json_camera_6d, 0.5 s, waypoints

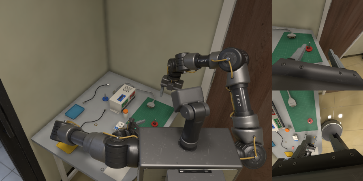R 182 36 1341, -11 79 60, 91 32 -26, 75. L 70 210 1429, 75 -22 62, 62 53 -57, 75. Base. Camera 1200, 2 -75 -66
{"right": {"position": [0.182, 0.036, 1.341], "rotation": [0.394, -0.519, 0.759, 0.913, 0.318, -0.257], "gripper": 0.075}, "left": {"position": [0.070, 0.210, 1.429], "rotation": [0.206, -0.818, -0.537, 0.623, 0.533, -0.573], "gripper": 0.075}, "base": [0.000, 0.000, 0.000]}

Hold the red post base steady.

{"right": {"position": [0.132, 0.150, 1.501], "rotation": [0.744, -0.181, 0.643, 0.625, 0.530, -0.573], "gripper": 0.075}, "left": {"position": [0.069, 0.205, 1.485], "rotation": [0.205, -0.819, -0.536, 0.624, 0.531, -0.573], "gripper": 0.075}, "base": [0.000, 0.000, 0.000]}
